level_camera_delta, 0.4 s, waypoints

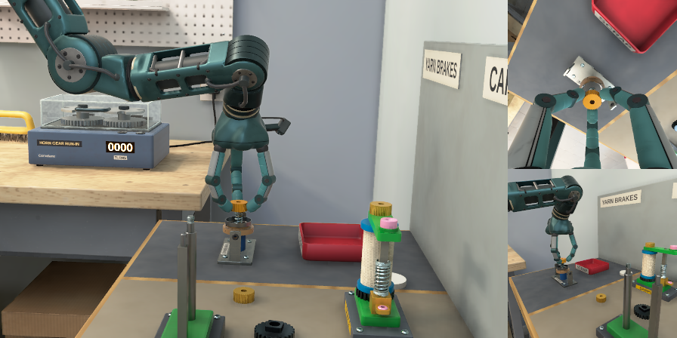R -17 275 1075, 1 100 0, 13 0 -99, 28, tips 0 -23 153, 19 11 153, -20 11 152. Camera 365, 1 20 98, 100 -3 0

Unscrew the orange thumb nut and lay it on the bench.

R500500500500588501507t500496500i503502500m497502500
